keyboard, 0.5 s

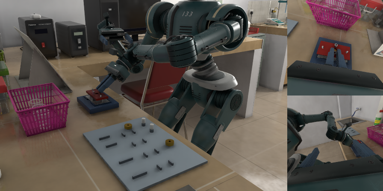R -116 206 1225, 42 20 -89, -90 -3 -43, 110. L -174 354 1001, -67 61 -41, -52 0 85, 9. Base. Camera 421, 0 36 93, 100 1 0

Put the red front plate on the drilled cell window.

L> f1 z15
